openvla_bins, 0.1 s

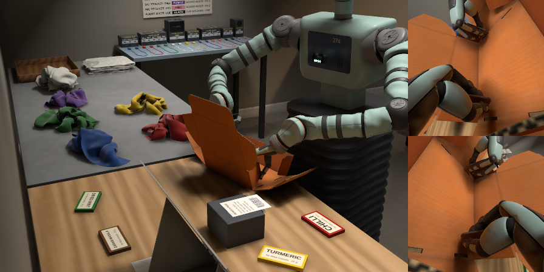R 59 76 1590, -17 96 23, 15 26 -95, 0, tips 13 25 104, 17 34 102, 4 36 103. L 167 125 1461, -16 96 22, 92 23 -32, 0, tips 13 -25 104, 17 -34 102, 4 -36 104. Base. Camera 686, -2 -93 -37

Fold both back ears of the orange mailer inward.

127 126 131 130 109 126 0 128 128 128 128 128 128 128 128 128 131 128 126 124 145 136 0 128 128 128 128 128 128 128 128 128 128 128 128
